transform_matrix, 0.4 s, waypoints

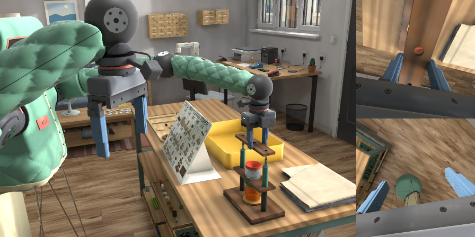R 587 -654 520, 0 0 -100, -43 -90 0, 110. L 948 -127 268, 0 0 -100, 94 35 0, 47. Base. Camera 707 -1216 742, -3 95 -32, 100 2 -5
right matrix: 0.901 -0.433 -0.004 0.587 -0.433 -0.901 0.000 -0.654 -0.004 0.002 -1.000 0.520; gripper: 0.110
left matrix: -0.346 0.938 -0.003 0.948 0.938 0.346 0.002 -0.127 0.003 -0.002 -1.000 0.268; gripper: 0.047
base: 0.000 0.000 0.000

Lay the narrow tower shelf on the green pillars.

right matrix: 0.901 -0.433 -0.004 0.587 -0.433 -0.901 0.000 -0.654 -0.003 0.002 -1.000 0.520
left matrix: -0.347 0.938 -0.003 0.949 0.938 0.347 0.003 -0.127 0.004 -0.002 -1.000 0.257; gripper: 0.037
